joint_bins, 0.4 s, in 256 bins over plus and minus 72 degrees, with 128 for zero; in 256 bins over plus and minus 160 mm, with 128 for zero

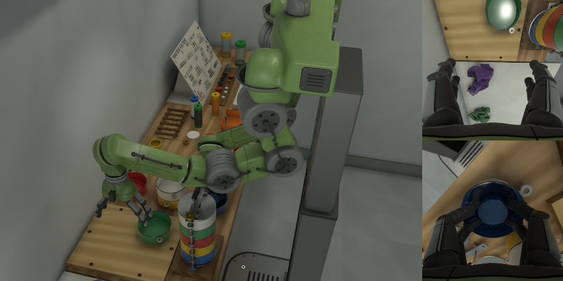R joints -50 -30 37 90 140 119 137, 258 16 45, 0 0 -100, 61 79 0, 42, tips 19 -29 147, 18 30 147, -18 31 147, -18 -30 147. L joints 20 -23 84 56 113 156 93, 447 330 251, 1 0 -100, -100 1 -1, 126, tips 19 74 147, 18 -74 147, -18 -74 147, -18 74 147. Torso joints 830. Base. Camera -20 1083 1224, 20 -75 -63, -97 -25 -1

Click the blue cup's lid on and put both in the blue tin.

128 128 129 128 128 129 128 102 128 124 128 128 131 128 128 132 128 128 124 128 128 128 128 128 128 128 128 255 128 128 128 128 128 128 128 128 128 128 128 128 128 128 128 128
